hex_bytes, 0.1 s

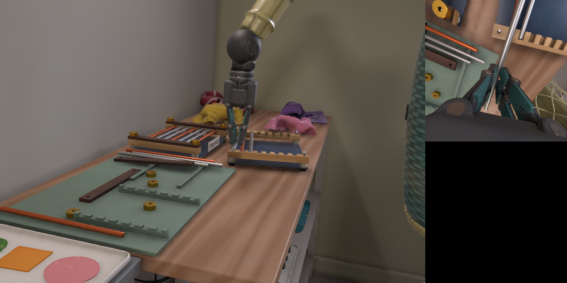R 77 260 1095, -1 100 -1, 98 1 -17, 10. Base. Camera 366, 1 24 97, 100 -5 0

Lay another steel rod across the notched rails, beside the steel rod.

94D8648018018017D7FFB800800800
